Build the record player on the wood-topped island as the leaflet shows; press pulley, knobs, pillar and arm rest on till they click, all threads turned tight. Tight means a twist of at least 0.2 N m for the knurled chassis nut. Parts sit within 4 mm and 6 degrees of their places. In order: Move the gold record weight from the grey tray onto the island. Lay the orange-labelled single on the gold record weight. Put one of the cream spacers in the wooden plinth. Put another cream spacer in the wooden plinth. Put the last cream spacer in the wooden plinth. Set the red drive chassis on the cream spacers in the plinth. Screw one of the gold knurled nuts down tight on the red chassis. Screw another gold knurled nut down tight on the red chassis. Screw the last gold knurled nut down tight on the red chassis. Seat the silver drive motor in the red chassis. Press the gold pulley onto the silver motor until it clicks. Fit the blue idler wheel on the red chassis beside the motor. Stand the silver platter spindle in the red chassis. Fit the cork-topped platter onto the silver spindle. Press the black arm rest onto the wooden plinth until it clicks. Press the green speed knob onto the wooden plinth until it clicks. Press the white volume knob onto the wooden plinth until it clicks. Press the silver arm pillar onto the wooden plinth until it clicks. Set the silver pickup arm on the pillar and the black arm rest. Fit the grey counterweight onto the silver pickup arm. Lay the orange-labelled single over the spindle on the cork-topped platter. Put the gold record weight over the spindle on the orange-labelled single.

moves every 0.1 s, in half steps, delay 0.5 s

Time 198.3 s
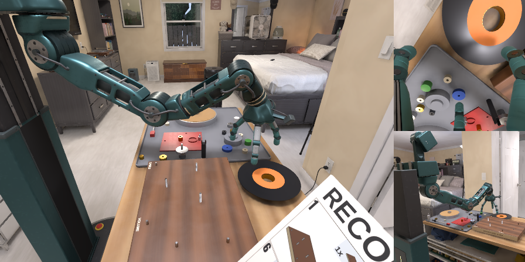C528 R545589393501600499405500470146t500417652i569540653m430540652e469560397

Rt500508500i490494500m511494500
Rt500508500i490494500m511494500
Rt500509500i490494500m511494500
Rt500510500i490494500m510494500e497496499
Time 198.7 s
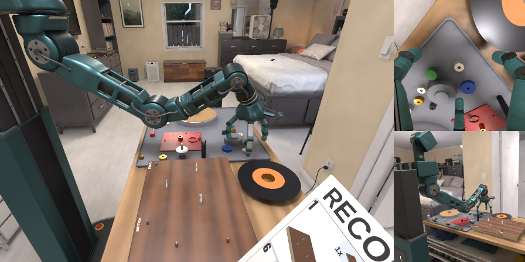C528 R543593403500600500408500462124t500424653i558534653m441534652e467564403

Rt500510500i490494500m510494500e496492501
R500502500t500510500i489494500m510494500e493488500
Rt500510500i489494500m510494500e491486501
Rt500512500i489494500m510494500e491482501
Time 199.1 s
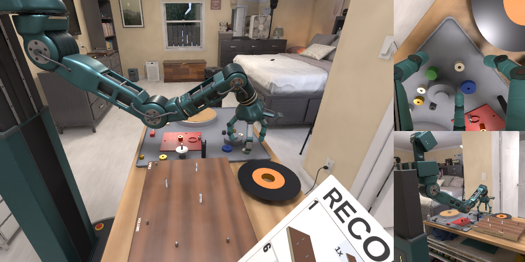C528 R543594404500600500408500462095t500437653i545526653m456526652e467564403

Rt500512500i490494500m510494500e488478501
Rt500513500i495497500m504497500e488476501
Rt500513500i496497500m504497500e488474501
Rt500513500e488474501
